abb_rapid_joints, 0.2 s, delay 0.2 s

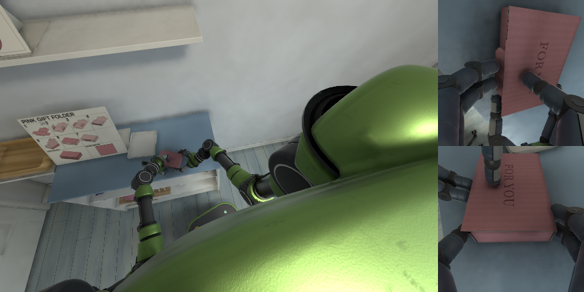R joints -5 0 73 66 -81 6, 511 0 21, 57 63 -52, 76 -65 3, 86, tips 0 -50 146, 12 53 146, -12 53 147. L joints -9 -7 95 47 -42 123, 518 68 41, 27 -25 -93, 68 -64 36, 26, tips 0 21 144, 12 -22 146, -12 -22 146. Torso joints 706. Base. Camera 87 -33 892, 40 -23 -89, -51 -86 0
T_ROB_R: MoveAbsJ [-5.3,0.5,73.1,66.4,-81.4,6.0], vmax, fine, tool0;
T_ROB_R: g_MoveTo 86.1;
T_ROB_R: Set_thumb [0.0,-50.5,145.6];
T_ROB_R: Set_index [11.5,52.8,146.3];
T_ROB_R: Set_middle [-11.5,52.7,146.6];
T_ROB_L: MoveAbsJ [-9.1,-7.1,95.3,47.1,-41.9,123.3], vmax, fine, tool0;
T_ROB_L: g_MoveTo 26.1;
T_ROB_L: Set_thumb [0.0,21.1,144.4];
T_ROB_L: Set_index [11.5,-22.1,145.9];
T_ROB_L: Set_middle [-11.5,-22.1,146.3];
Set_torso [706.3];
Set_base [0.0,0.0,0.0];

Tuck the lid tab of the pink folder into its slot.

T_ROB_R: MoveAbsJ [-5.3,0.7,72.7,66.3,-81.6,5.9], vmax, fine, tool0;
T_ROB_R: g_MoveTo 71.3;
T_ROB_R: Set_thumb [0.0,-30.4,144.6];
T_ROB_R: Set_index [11.5,36.8,146.3];
T_ROB_R: Set_middle [-11.5,29.9,145.7];
T_ROB_L: MoveAbsJ [-8.5,-7.9,96.5,47.7,-42.2,122.7], vmax, fine, tool0;
T_ROB_L: g_MoveTo 18.8;
T_ROB_L: Set_thumb [0.0,17.1,143.4];
T_ROB_L: Set_index [11.5,-18.5,145.5];
T_ROB_L: Set_middle [-11.5,-18.0,146.1];
Set_base [-0.1,0.1,0.0];
